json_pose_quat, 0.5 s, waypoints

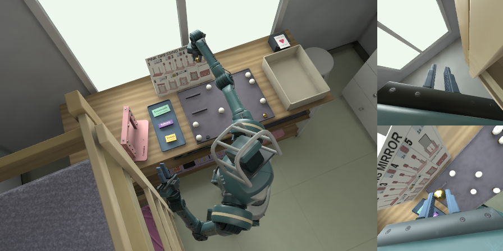R 416 -696 309, 0 0 -100, -100 2 0, 27. L 395 89 567, 44 -57 69, 24 82 53, 20. Base. Camera 124 388 1800, 15 -39 -91, -97 -23 -6
{"right": {"position": [0.416, -0.696, 0.309], "rotation": [0.000, 0.699, -0.715, -0.001], "gripper": 0.027}, "left": {"position": [0.395, 0.089, 0.567], "rotation": [0.917, 0.300, 0.257, -0.046], "gripper": 0.020}, "base": [0.000, 0.000, 0.000]}

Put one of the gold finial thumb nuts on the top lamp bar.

{"right": {"position": [0.417, -0.695, 0.310], "rotation": [0.000, 0.699, -0.716, 0.000], "gripper": 0.000}, "base": [-0.001, -0.006, 0.040]}
